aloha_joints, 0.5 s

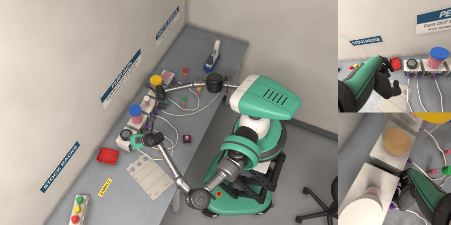R joints 90 -1 -81 41 68 -90 141, 651 4 34, 17 48 -86, -9 -86 -50, 0, tips 15 40 103, 18 62 109, 6 45 63, -10 43 56, -22 42 51. L joints 85 77 -53 107 75 -76 61, 553 342 260, 15 -33 -93, -91 -42 0, 16, tips 17 -25 107, 17 -69 108, 6 -44 74, -10 -40 66, -21 -39 60. Torso joints 215. Base. Camera 53 883 1594, 28 -48 -83, -89 -46 -3
[1.491, 1.344, -0.933, 1.870, 1.301, -1.319, 1.059, 0.16, 0.017, -0.025, 0.107, 0.017, -0.069, 0.108, 0.006, -0.044, 0.074, -0.010, -0.040, 0.066, -0.021, -0.039, 0.060, 1.564, -0.009, -1.411, 0.712, 1.181, -1.576, 2.456, 0.00, 0.015, 0.040, 0.103, 0.018, 0.062, 0.109, 0.006, 0.045, 0.063, -0.010, 0.043, 0.056, -0.022, 0.042, 0.051, 0.215, 0.000, 0.000, 0.000]

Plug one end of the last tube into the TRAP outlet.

[1.492, 1.344, -0.933, 1.872, 1.301, -1.320, 1.060, 0.17, 0.017, -0.025, 0.107, 0.017, -0.069, 0.108, 0.006, -0.044, 0.074, -0.010, -0.040, 0.066, -0.021, -0.039, 0.059, 1.564, -0.005, -1.410, 0.712, 1.180, -1.577, 2.457, 0.00, 0.021, 0.064, 0.084, 0.026, 0.030, 0.082, 0.006, 0.044, 0.063, -0.011, 0.043, 0.056, -0.021, 0.042, 0.051, 0.215, 0.000, 0.000, 0.000]
